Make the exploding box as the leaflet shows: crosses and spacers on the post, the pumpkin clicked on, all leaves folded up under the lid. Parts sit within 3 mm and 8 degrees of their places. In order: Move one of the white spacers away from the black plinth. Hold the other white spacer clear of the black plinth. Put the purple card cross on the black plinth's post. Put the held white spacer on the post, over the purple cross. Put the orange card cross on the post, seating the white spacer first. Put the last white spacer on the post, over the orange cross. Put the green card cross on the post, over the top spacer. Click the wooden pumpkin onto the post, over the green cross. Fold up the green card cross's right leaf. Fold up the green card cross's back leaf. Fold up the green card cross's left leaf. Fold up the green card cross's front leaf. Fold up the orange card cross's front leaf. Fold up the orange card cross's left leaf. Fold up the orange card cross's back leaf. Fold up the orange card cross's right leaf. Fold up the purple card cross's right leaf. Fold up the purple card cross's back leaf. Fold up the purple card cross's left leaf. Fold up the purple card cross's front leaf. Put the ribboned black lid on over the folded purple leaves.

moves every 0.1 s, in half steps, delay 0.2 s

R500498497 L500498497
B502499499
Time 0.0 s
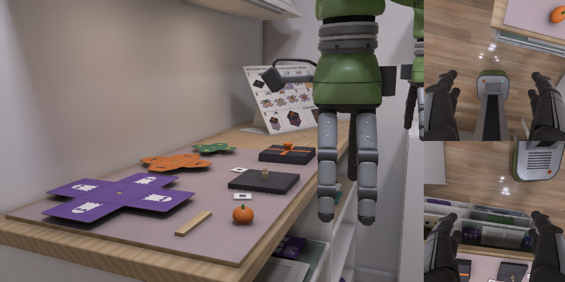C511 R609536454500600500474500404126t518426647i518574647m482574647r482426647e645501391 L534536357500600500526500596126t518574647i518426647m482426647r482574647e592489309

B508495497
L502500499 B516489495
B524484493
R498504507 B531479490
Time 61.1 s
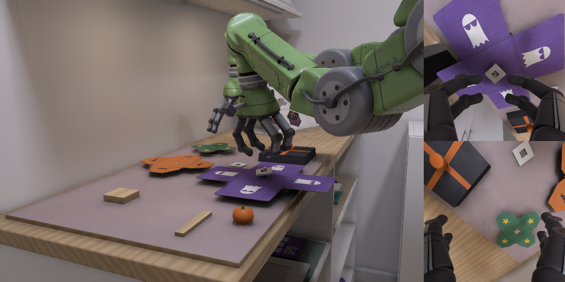C511 R518547537500600500406500466126t518413639i518587639m482587639r482414639e573505486 L526550458517598507440505580038t519527631i518473631m482473631r482527631e550515390

L499522496
L499534496e501516494
R500498497 L500538497e504512492
L500536497e502510493
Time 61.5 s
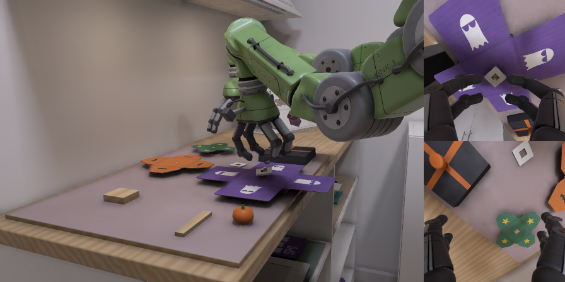C511 R518547537500600500406500466126t518413639i518587639m482587639r482414639e573505486 L526553458517598507440505580038t519527631i518473631m482473631r482527631e550516389

L500526497
L500512497
hold
hold
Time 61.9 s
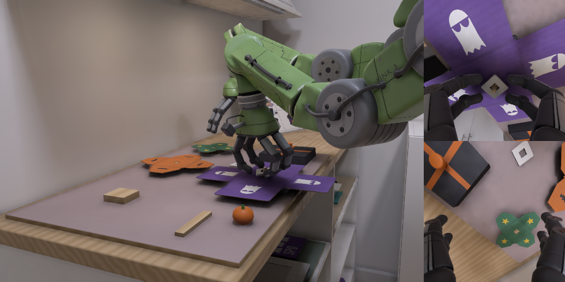C511 R518547536500600500406500466126t518413639i518587639m482587639r482414639e573505486 L525560458517598507440505580038t519527631i518473631m482473631r482527631e550519388

Lt500495500i500503500m500503500r500497500
Lt500492500i500505500m500505500r500495500
L502500499t500494500i500505500m500505500r500495500
Li500505500m500505500r500495500
Li500505500m500505500r500495500
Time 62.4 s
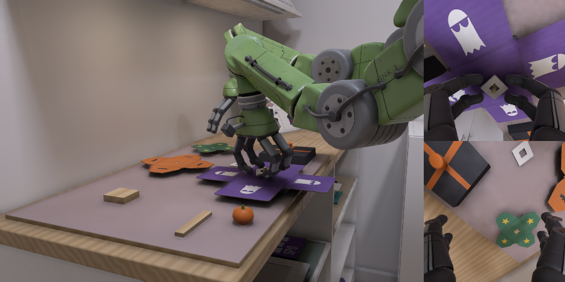C511 R518547536500600500406500466126t518413639i518587639m482587639r482414639e573505486 L525560458516598507440505580032t519523631i518475631m482475630r482524631e550519388

Lt500499500i500505500m500505500r500495500
Lt500498500i500505500m500505500r500495500
Lt500497500i500505500m500505500r500495500
Lt500496500i500505500m500505500r500495500
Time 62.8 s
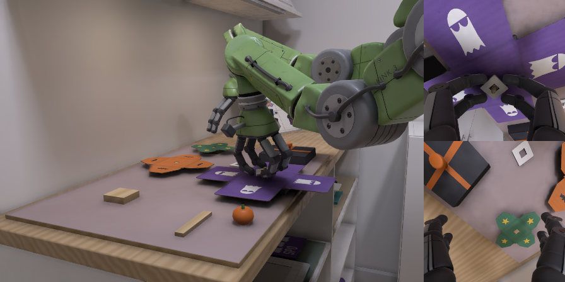C511 R518547536500600500406500466126t518413639i518587639m482587639r482414639e573505486 L525560458516598507440505580023t519520631i518481631m482481630r482518631e550519388

Lt500496500i500505500m500505500r500495500
Lt500496500i500500499m500499500r500500499
Lt500496499i500499499m500499499
L500500497t500500499i500504498m500504498r500496498
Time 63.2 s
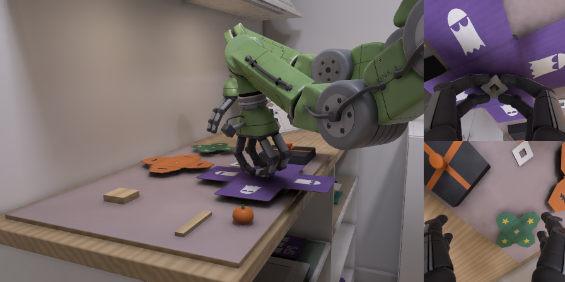C511 R518547536500600500406500466126t518413639i518587639m482587639r482414639e573505486 L526560458516598507440505580014t519516631i518486631m482486631r482514631e550519388

Lt500500498i500507497m500507497r500493497
Li500506498m500506498r500494498
L500490497r500495498
L500484497500502500500
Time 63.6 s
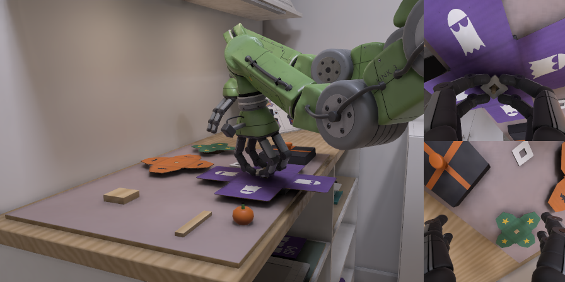C511 R518547537500600500406500466126t518413639i518587639m482587639r482414639e573505486 L525560458517598507440505580013t519515630i518486630m482486630r482514630e550519388

L500486497498510504500r500495498
L502492499497518510500
L502494499497524512500
L502494499496526515500
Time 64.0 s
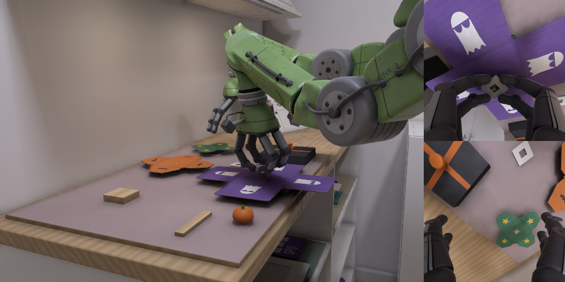C511 R518547536500600500406500466126t518413639i518587639m482587639r482414639e573505486 L525558458516599506442504582012t519515630i518487630m482487631r482514631e550518388

L502494499496528515500
L503494498498526514500r500494498
L502496496498520511500
L500496497499512508500
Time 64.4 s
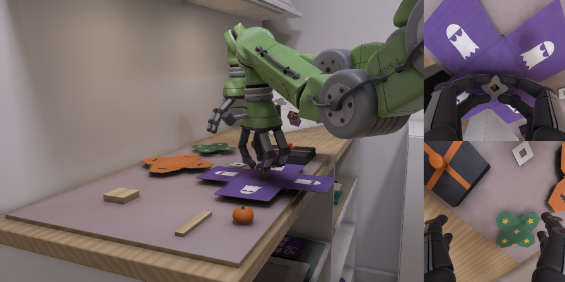C511 R518547536500600500406500466126t518413639i518587639m482587639r482414639e573505486 L525557458506600501458502591012t519515630i518487630m482487631r482514631e552515389

Lt500498499m500505497r500494497
hold
hold
L503500498503498498500m500506497
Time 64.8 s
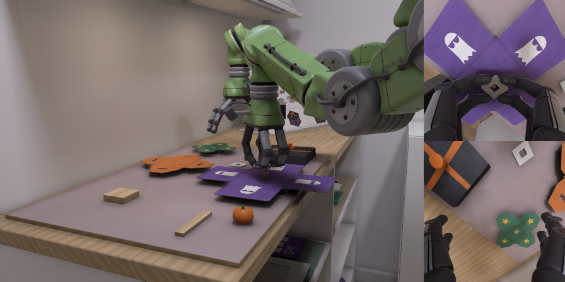C511 R518547536500600500406500466126t518413639i518587639m482587639r482414639e573505486 L525556458500600500468500595012t519515630i518487630m482487631r482514631e553515389

L503504498507492492500r500493497
L502508496507490490500
L500508497506494491500
L500510497502498493500
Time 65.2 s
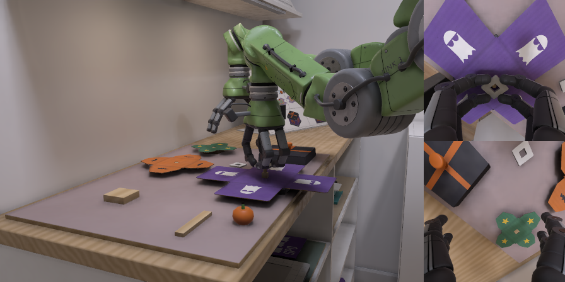C511 R518547537500600500406500466126t518413639i518587639m482587639r482414639e573505486 L526557458502600502465499594012t519515630i518487630m482487631r482514631e553516388

L500510497502500493500
L500508497502502493500
L502506499
L502506499
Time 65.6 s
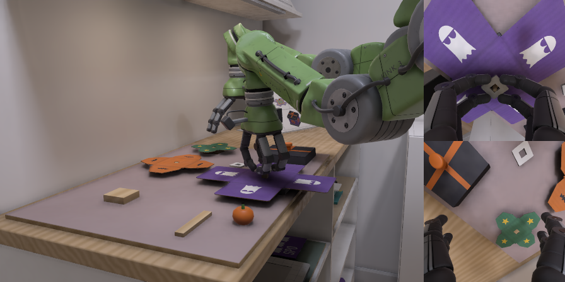C511 R518547536500600500406500466126t518413639i518587639m482587639r482414639e573505486 L526559457508600504463499593012t519515630i518487630m482487631r482514631e552517387

L503502498
L506502498i500504499
hold
L506502498
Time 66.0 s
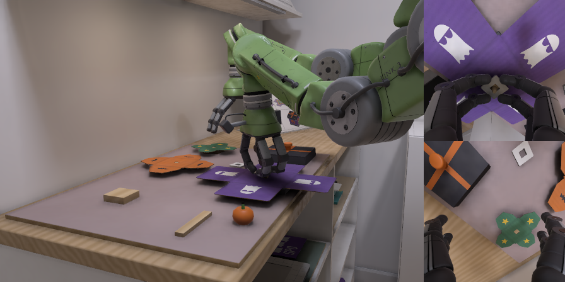C511 R518547536500600500406500466126t518413639i518587639m482587639r482414639e573505486 L526560458510599505463499593012t519515630i518487630m482487630r482514631e552518387

L504498499499498506500
L502498499497500510500
L502500499496500511500
L500502497497500510500
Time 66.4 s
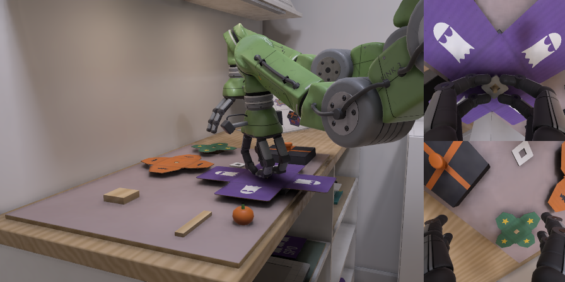C511 R518547536500600500406500466126t518413639i518587639m482587639r482414639e573505486 L526560458509600505463499593012t519515630i518487630m482487630r482514631e552518387

L500504497
L500508497
L502508499
L502508499
